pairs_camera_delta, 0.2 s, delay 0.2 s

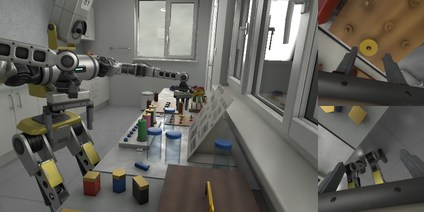R -270 73 664, -3 97 24, -72 15 -67, 110. L 152 18 1424, -4 97 23, -93 5 -35, 52. Base. Camera 420, 3 -97 -24

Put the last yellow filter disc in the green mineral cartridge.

R: position x=+0 y=+0 z=+0 | L: position x=+3 y=+7 z=+6 rotation rx=+0.3 ry=-0.2 rz=-0.4 | base forward=+0 left=+0 turn_left=+0.0
